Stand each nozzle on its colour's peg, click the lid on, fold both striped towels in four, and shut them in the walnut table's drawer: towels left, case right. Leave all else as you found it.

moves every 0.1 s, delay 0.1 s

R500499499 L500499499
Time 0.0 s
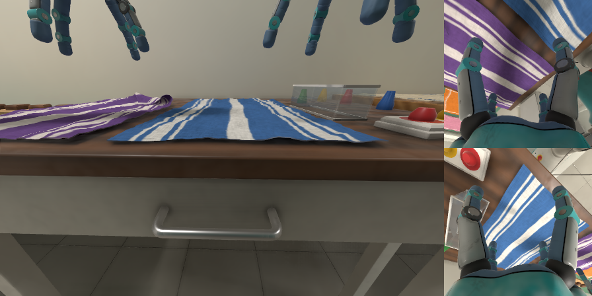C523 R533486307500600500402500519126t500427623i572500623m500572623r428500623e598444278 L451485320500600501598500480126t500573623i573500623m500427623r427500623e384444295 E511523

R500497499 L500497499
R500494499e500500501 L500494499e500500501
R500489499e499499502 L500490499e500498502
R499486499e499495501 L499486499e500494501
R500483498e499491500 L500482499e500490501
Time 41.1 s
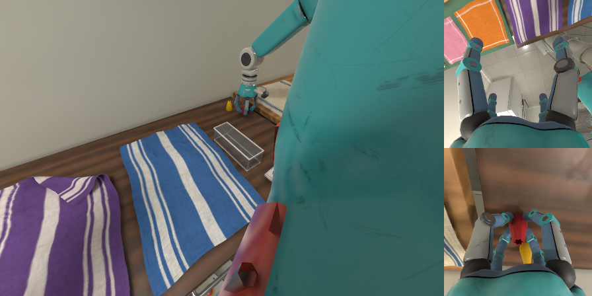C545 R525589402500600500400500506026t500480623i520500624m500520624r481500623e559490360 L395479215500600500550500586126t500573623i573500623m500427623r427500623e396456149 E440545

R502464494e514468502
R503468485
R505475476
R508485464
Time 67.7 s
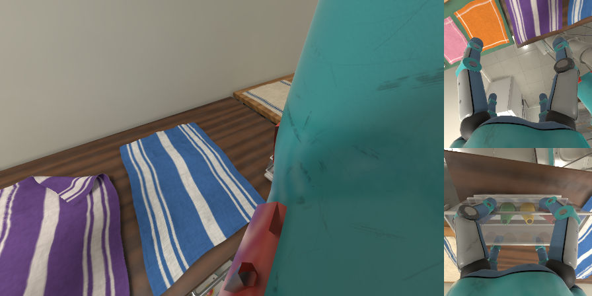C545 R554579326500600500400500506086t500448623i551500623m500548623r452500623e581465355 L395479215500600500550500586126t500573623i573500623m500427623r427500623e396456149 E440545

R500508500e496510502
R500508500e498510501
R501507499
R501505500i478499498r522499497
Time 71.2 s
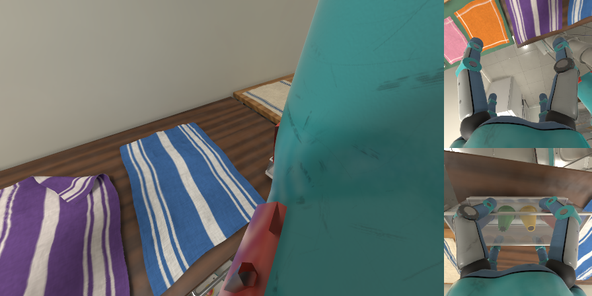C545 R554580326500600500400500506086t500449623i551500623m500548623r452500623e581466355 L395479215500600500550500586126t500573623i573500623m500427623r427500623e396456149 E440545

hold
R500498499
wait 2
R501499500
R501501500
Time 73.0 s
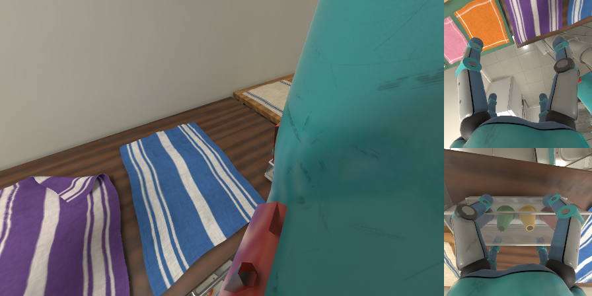C545 R553583326500600500400500506102t500441623i558500623m500556623r444500623e580470356 L395479215500600500550500586126t500573623i573500623m500427623r427500623e396456149 E440545

Rt500501500i499500500
hold
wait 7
R501495500
R501489500
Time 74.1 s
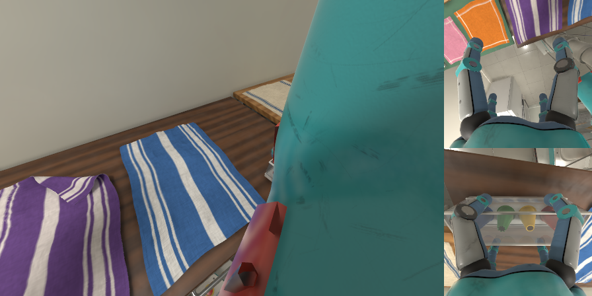C545 R553583326500600500400500506104t500441623i559500623m500559623r441500623e580470355 L395479215500600500550500586126t500573623i573500623m500427623r427500623e396456149 E440545

R500479500
R500473500
R501477499
R501485499
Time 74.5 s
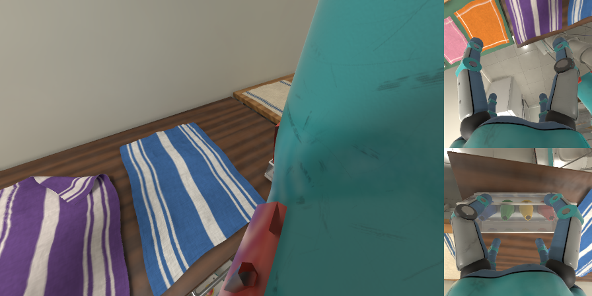C545 R553575326500600500400500506104t500441623i559500623m500559623r441500623e581462355 L395479215500600500550500586126t500573623i573500623m500427623r427500623e396456149 E440545

R501493500
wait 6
Li501500499r499500499
Li507500497r493500497
Li514500493r486500493
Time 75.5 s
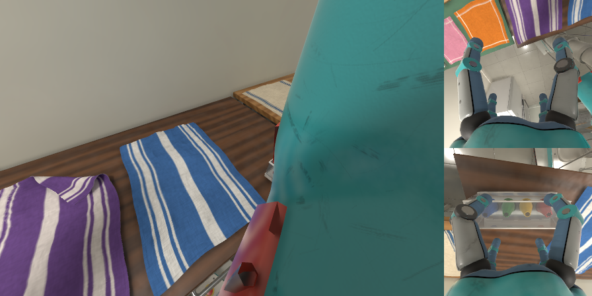C545 R554572326500600500400500506104t500441623i559500623m500559623r441500623e582459354 L395479215500600500550500586126t500573623i573500623m500427623r427500623e396456149 E440545

Li514500492r486500492
Li513500491r487500491
Li511500492r489500492
Li508500494r492500494
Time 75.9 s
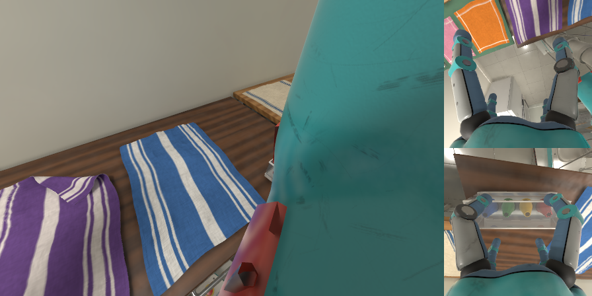C545 R554572326500600500400500506104t500441623i559500623m500559623r441500623e582459354 L395479215500600500550500586126t500573623i587500615m500427623r413500615e396456149 E440545

Li505500496r495500496
Li503500498r497500498
Rt500499500i502500500r498500500
Rt500496501i508500499m500504501r488500499
Rt500491501i525500494m500509501r475500494
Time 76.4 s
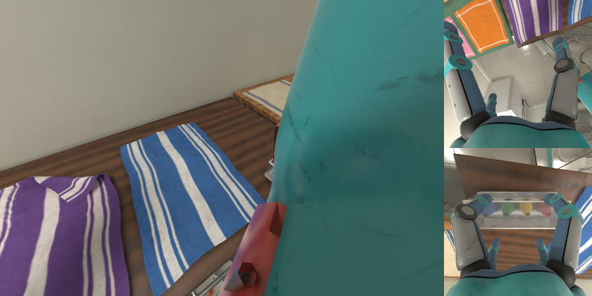C545 R554572326500600500400500506105t500440623i560500623m500559623r440500623e582459354 L395479215500600500550500586126t500573623i596500608m500427623r404500608e396456149 E440545

Rt500489500i528500491m500512500r473500491
Rt500491499i526500488m500509499r477500488
Ri515500490r485500490
Rt500498500i509500493m500502500r491500493
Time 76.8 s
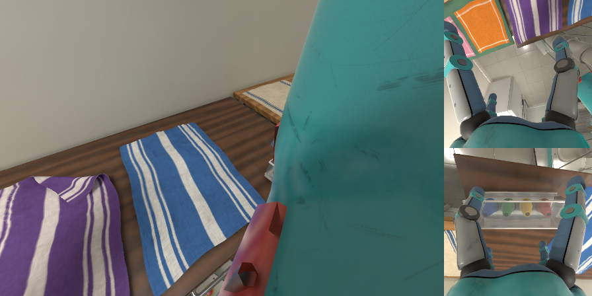C545 R554572326500600500400500506126t500428623i591500613m500571623r411500614e582459354 L395479215500600500550500586126t500573623i596500609m500427623r404500609e396456149 E440545

Rr495500496
hold
B500500495
B500500481
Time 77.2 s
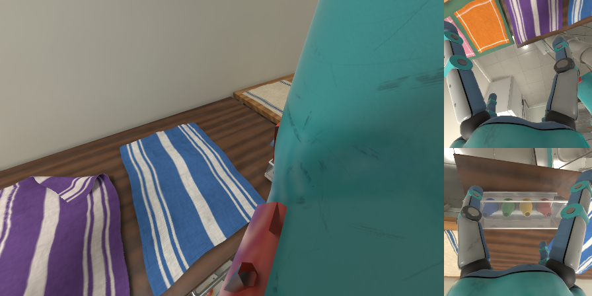C545 R554572326500600500400500506126t500427623i595500609m500573623r404500609e582459354 L395479215500600500550500586126t500573623i596500609m500427623r404500609e396456149 E440545

R501499499 B500500463
R503499499500501500500 B500499453
L501499501 B500498457
B500497470
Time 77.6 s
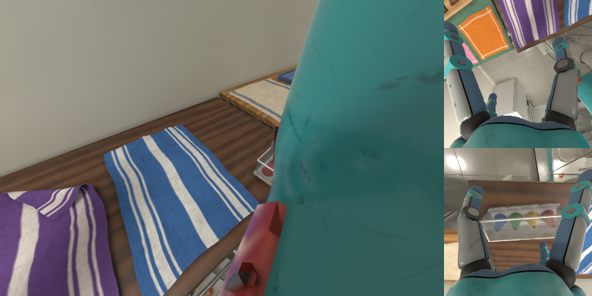C545 R554572326500600500400500507126t500427623i596500609m500573623r404500609e579459355 L395479215500600500550500586126t500573623i596500609m500427623r404500609e397456147 E440545

R499499500
L500499498
L501498498
hold
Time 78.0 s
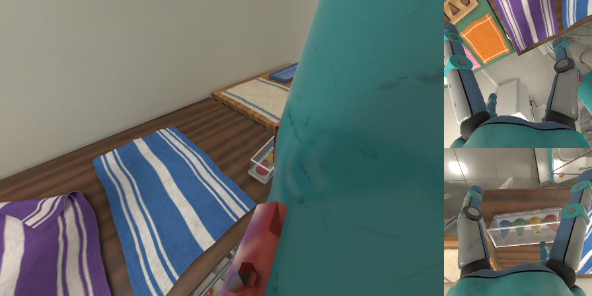C545 R554572326500600500400500507126t500427623i596500609m500573623r404500609e582459354 L395479215500600500550500586126t500573623i596500609m500427623r404500609e396456149 E440545

R500499500
hold
hold
hold
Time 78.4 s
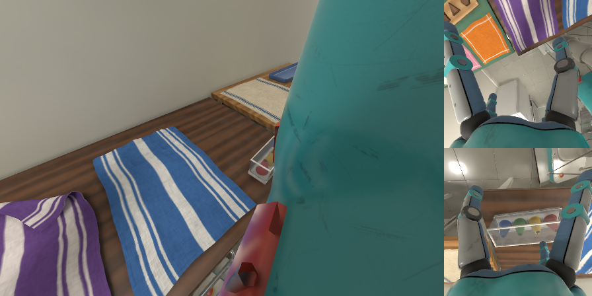C545 R554572326500600500400500507126t500427623i596500609m500573623r404500609e582459354 L395479215500600500550500586126t500573623i596500609m500427623r404500609e396456149 E440545

hold
B500500500 E506501
E526505
E557510
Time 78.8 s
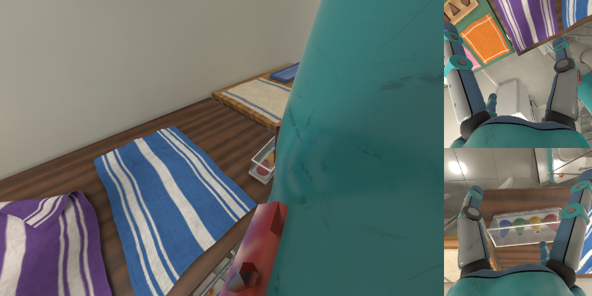C545 R555572325500600500400500508126t500427623i596500609m500573623r404500609e583459353 L395479217500600500551500586126t500573623i596500609m500427623r404500609e395456151 E441545

E591516
E619521
E636524
E639525
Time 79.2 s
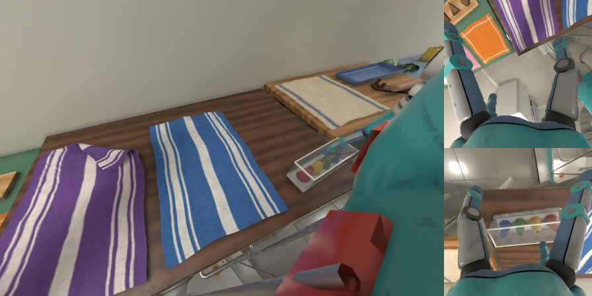C549 R587571298500600500411500545126t500427623i596500609m500573623r404500609e623457313 L397478258500600500580500560126t500573623i596500609m500427623r404500609e373455197 E463549

E629523
E606519
E573513
hold
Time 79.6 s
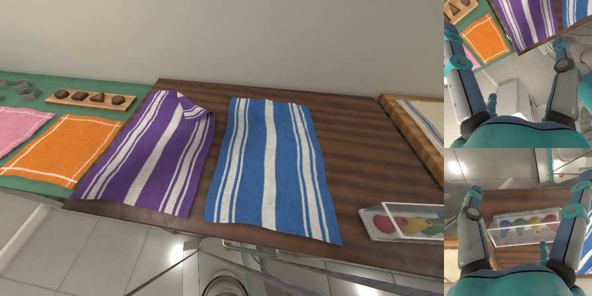C555 R608569246500600500446500584126t500427623i596500609m500573623r404500609e647456240 L425476307500600500599500511126t500573623i596500609m500427623r404500609e373453267 E494555

hold
hold
hold
hold
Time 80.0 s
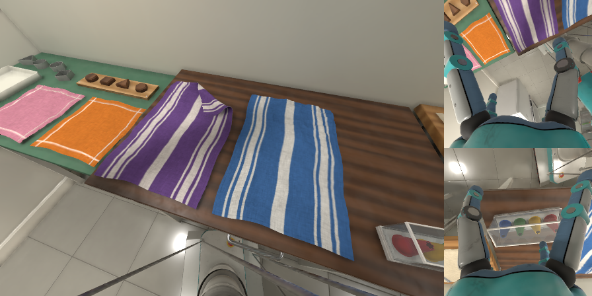C556 R609569236500600500454500589126t500427623i596500609m500573623r404500609e647455226 L432476314500600500600500502126t500573623i596500609m500427623r404500609e376453278 E499556

hold
hold
R499499503500499500500t500509500m500491500 L500502501500498500500t500491500m500509500
R497498508500497500500t500512500m500488500 L500507504500496500500t500488500m500512500e498498498
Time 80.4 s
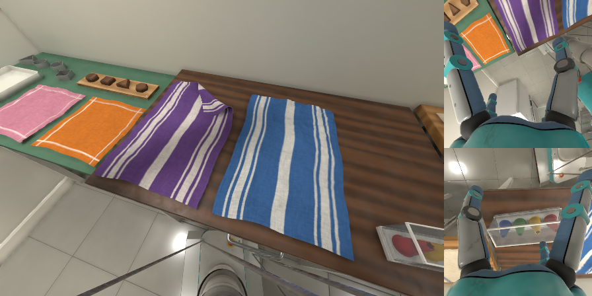C556 R609569236500600500454500589126t500428623i596500609m500573623r404500609e647455226 L432476314500600500600500502126t500572623i596500609m500428623r404500609e376453279 E499556

R492497520500493500500t500511500m500489500 L501518509500491500500t500489500m500511500e498494497
R487495533500489500500t500508499m500490499 L502529515500485500500t500492499m500510499e499495498
R483494545500485500500t500507500m500490500 L502542522500480500500t500494500m500511500e502500502
R480493554500482500500t500506500m500490500 L502550527500476500500t500495500m500511500e506509507
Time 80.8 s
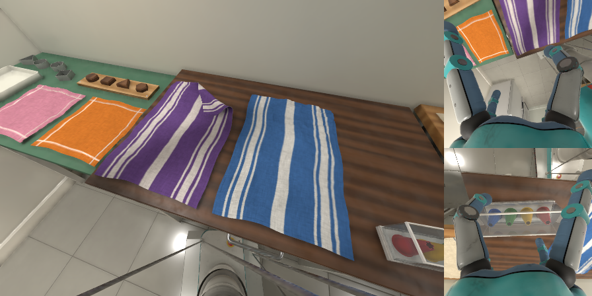C556 R605568246500600500443500582102t500442623i596500609m500557623r404500609e647458229 L433486319500600500598500519102t500558623i596500609m500443623r404500609e376452278 E499556

R478493558500480500500t500506500m500489500 L503554529500474500500t500494500m500512500
R477493558500480500500t500506500m500489500 L503555529500473500500t500493500m500512500
R475492557500479500500t500507500m500489500 L503555528501473500500t500493500m500512500
R471492553500478500500t500507500m500488500 L502555528501473500500t500492500m500512500
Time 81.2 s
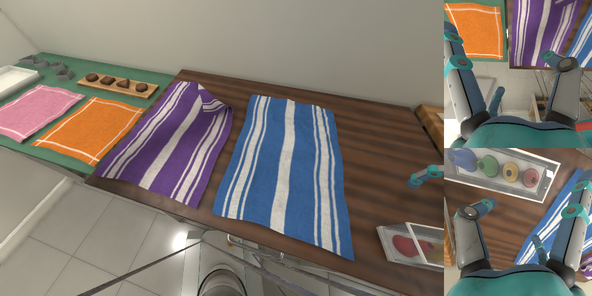C556 R595565271500600500422500563082t500449623i596500609m500545624r404500608e646466242 L434509332500600499583500555081t500551623i596500609m500456623r404500609e380459282 E499556

R464492546501476500500t500508500m500488500 L503554528501474500500t500492500m500512500
R457491539501473500500t500507500m500488500 L503554528500474500500t500492500m500511500
R451490534500471500500t500511500m500494500 L503552527500475500500t500489500m500506500
R447489530500470500500t500512500m500495500e467514548 L502547524501477501500t500488500m500504500
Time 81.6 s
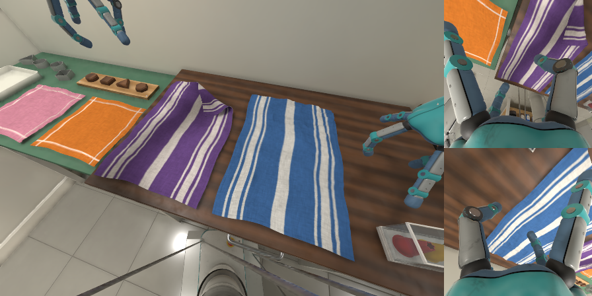C556 R579562290500600500404500529059t500459623i596500609m500532624r404500608e638475260 L435534345500600499555501583058t500541623i596500609m500470623r404500609e388471288 E499556

R444489528500470501500t500512500e462511547 L502536518501482501500
R444490527500470500500t500503499i500500499m500492498r500500501e458508545 L501523512501488500500t500493498i499500501m500513496r501500501
R444490526501469500500t500503500m500499500r499500500 L500512506501493500500t500497500i500500499m500501500r500500499
R444489526501469500500t500502500i501500499 L500504502t500493498i499500500m500508497r501500500
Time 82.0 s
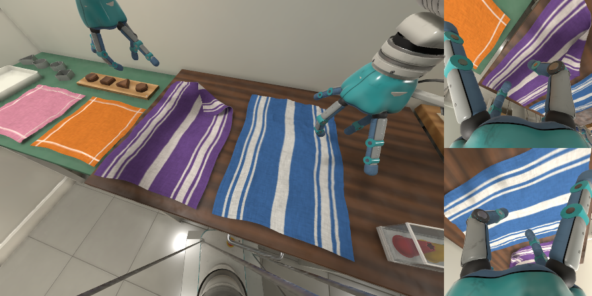C556 R555558303500600499401500484043t500470623i595500610m500526623r404500608e622481280 L435548352500600500534500594039t500529622i596500609m500477622r404500609e397480291 E499556

R444489527500470501500i502500498 Lt500499501i501500499m500495502r499500499
R444489527500470501500i502500498m500501500 Lm500495501
R444490527501469500500i503500497 Li501500500r499500500
R444490527501469500500i502500498 L500498499
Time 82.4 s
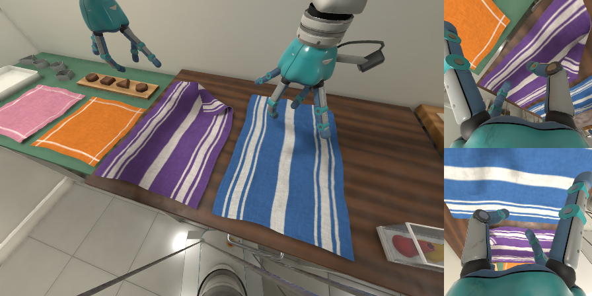C556 R530554315500600499419500442042t500472623i593500611m500528623r404500609e600481295 L436549353500600500533500595040t500527623i597500608m500474623r403500608e398481292 E499556

R445490526500470501500 Lm500499500
R447489525500471501500
R455491522501474500500i502500498
R464492517501479500500
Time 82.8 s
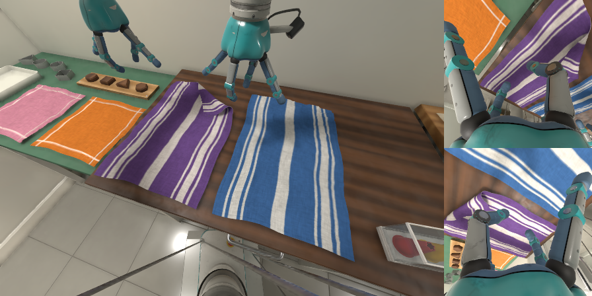C556 R507550326500600499451499413042t500472623i593500612m500528623r405500609e575480301 L436549353500600500533500594042t500528623i596500609m500472623r404500609e398481292 E499556

R477495511501487501500i502500498
R488497506501493501500i504500496
R496498502
hold
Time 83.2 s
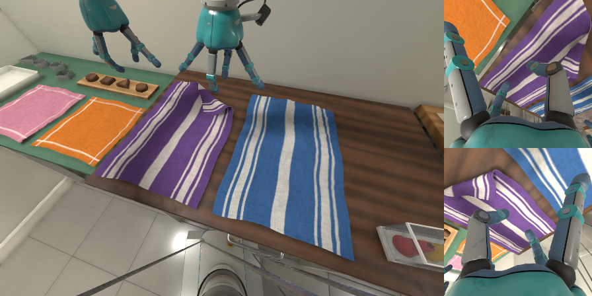C556 R498549331500600500467500405042t500472623i592500612m500528623r405500609e562480301 L436549353500600500533500594042t500528623i596500609m500472623r404500609e398481292 E499556

R500498499500500500500
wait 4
L500498498
L500497498
hold
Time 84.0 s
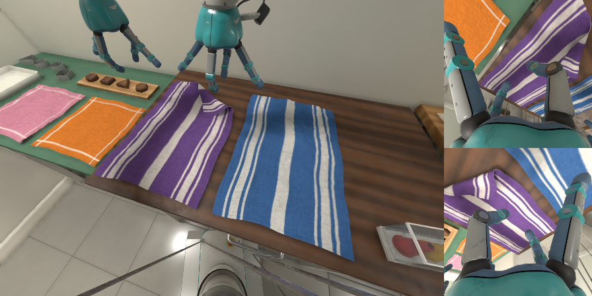C556 R498549331500600500467500405042t500472623i592500612m500528623r405500609e562480301 L436549352500600500533500594042t500528623i596500609m500472623r404500609e398481292 E499556

hold
hold
R501502498 L500502498
R501508498 L500507497
R501518496 L500518495
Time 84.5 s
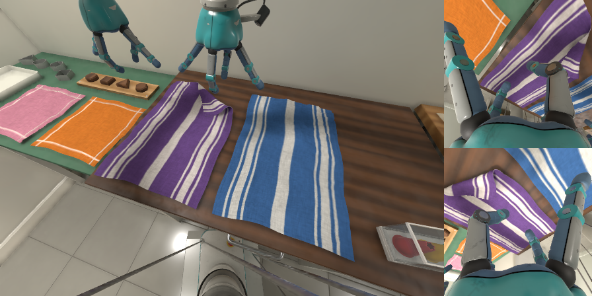C556 R498550331500600500467500405042t500472623i592500612m500528623r405500609e562480301 L436549352500600500533500594042t500528623i596500609m500472623r404500609e398481291 E499556

R501528494e497514496 L499528494500499500500
R502536492500499500500e497519494 L498537492
R502541491e495522493 L499541491
R502542491 L499543490500499499500
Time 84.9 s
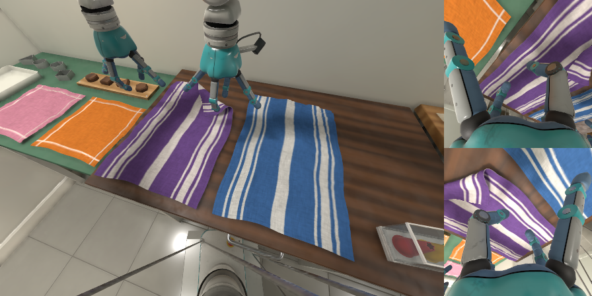C556 R499563329500600500468500405042t500472623i592500612m500528623r405500609e561486300 L435563350500600500532500595042t500528623i596500609m500472623r404500609e399487290 E499556

R502541491 L499542491
R502539493 L499539493
R501535494501499500500 L500535494
R501529496 L500529496
